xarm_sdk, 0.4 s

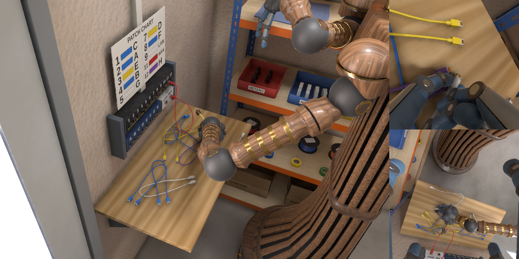R 356 -166 592, -19 15 -97, 43 90 5, 195, tips 0 -110 179, 109 0 179, 0 109 179, -109 0 179. L 575 -97 30, 12 -63 -76, 14 -75 64, 0, tips 0 -21 147, 14 -1 182, 0 24 105, -14 -2 182. Base. Camera 266 1226 1254, 22 -72 -66, -94 -34 5
right.set_servo_cartesian([355.7, -165.6, 592.0, 177.0, -13.9, 154.9])
right.set_gripper_position(850)
right.move_thumb(0.0, -109.7, 178.9)
right.move_index(109.4, 0.0, 179.0)
right.move_middle(0.0, 109.5, 179.0)
right.move_ring(-109.4, 0.0, 179.0)
left.set_servo_cartesian([575.3, -96.9, 30.1, 139.9, 0.1, 10.8])
left.set_gripper_position(0)
left.move_thumb(0.0, -21.1, 147.2)
left.move_index(13.6, -1.2, 181.7)
left.move_middle(0.0, 23.9, 104.9)
left.move_ring(-14.4, -1.6, 181.8)
base.move(0.0, 0.0, 0.0)

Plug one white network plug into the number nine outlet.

right.set_servo_cartesian([355.4, -165.4, 592.2, 177.0, -13.9, 154.9])
right.move_thumb(0.0, -109.6, 178.9)
right.move_middle(0.0, 109.4, 179.0)
left.set_servo_cartesian([575.5, -98.1, 58.8, 139.9, 0.0, 10.8])
left.move_thumb(0.0, -25.8, 140.4)
left.move_index(-0.7, -0.9, 174.2)
left.move_middle(0.0, 25.2, 111.0)
left.move_ring(-1.8, -2.4, 175.3)
base.move(0.1, 0.0, 0.0)
